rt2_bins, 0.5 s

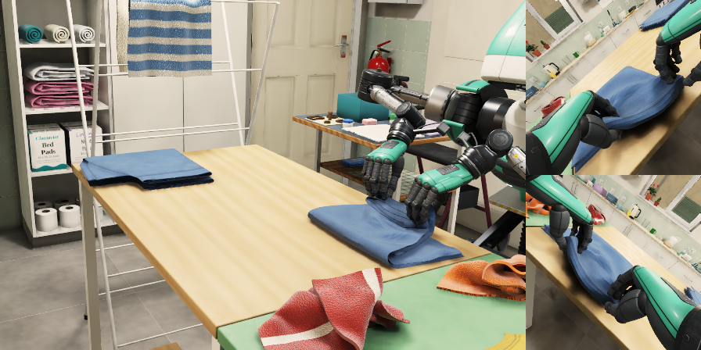R 517 -94 37, 17 17 -97, 94 26 21, 12, tips 15 34 124, 21 61 125, 4 61 125, -12 60 122, -28 61 109. L 552 56 37, 17 -14 -98, -93 31 -21, 15, tips 15 -32 125, 21 -61 125, 4 -62 125, -12 -61 121, -27 -62 109. Base. Camera 1452 900 478, -49 -82 -29, -86 50 3

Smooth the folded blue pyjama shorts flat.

0 122 128 139 120 162 127 178 128 125 128 128 135 129 128 133 128 128 135 128 128 137 128 121 129 139 139 161 133 174 129 133 128 129 121 128 128 122 128 128 121 128 128 121 128 128 128 128
